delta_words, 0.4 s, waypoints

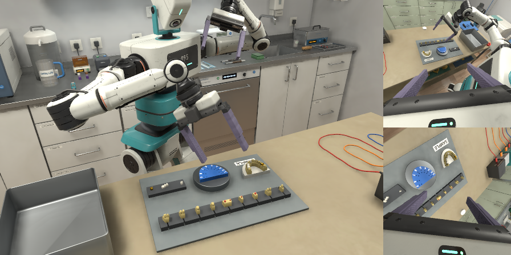R 70 434 674, 46 87 -19, 79 -50 -35, 128. L 102 247 1097, -23 68 -70, -95 -31 1, 128. Camera 594, -2 46 89, 100 4 0

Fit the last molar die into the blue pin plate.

R right 9 down 46 near 23 tipnear 17 ccw 17 tipleft 16 L right 0 tipaway 0
